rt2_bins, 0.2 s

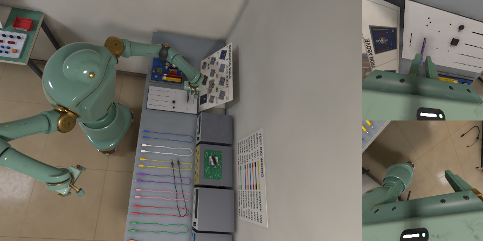R 300 -458 276, 0 0 -100, 0 -100 0, 110. L 590 319 96, 0 1 -100, -94 -35 -1, 15. Base. Camera 630 -348 1371, -1 34 -94, 90 41 14

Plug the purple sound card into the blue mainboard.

0 128 128 128 128 128 128 0 128 128 124 128 128 128 220 128 128 128
